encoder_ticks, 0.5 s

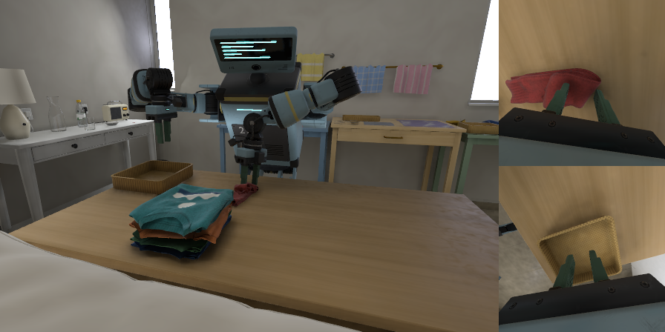R joints 129 47 -78 102 97 -105 -28, 517 -245 174, 0 -1 -100, 100 -10 0, 28. L joints 142 22 -117 111 90 -61 152, 479 63 28, 13 -6 -99, -89 42 -15, 47. Torso joints 300. Base. Camera 1383 343 354, -92 -28 -27, -29 96 0
3514,2581,1160,3213,3146,856,1733,28,3658,2299,713,3315,3078,1351,3776,47,300,0,0,2048

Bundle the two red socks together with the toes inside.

3514,2581,1160,3213,3146,856,1733,28,3657,2292,697,3313,3071,1367,3781,47,300,0,0,2048
